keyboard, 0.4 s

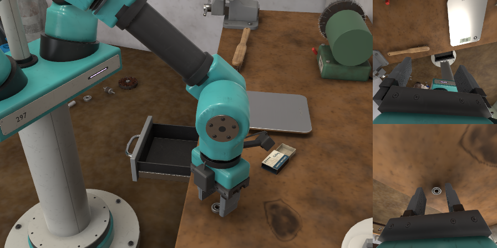R 56 540 522, 0 100 1, 66 0 -75, 44. L 195 267 1002, 0 100 0, -54 0 -84, 94. Camera 1365, 0 58 82, 100 0 0

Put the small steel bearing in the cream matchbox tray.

R> d1 f10 s1
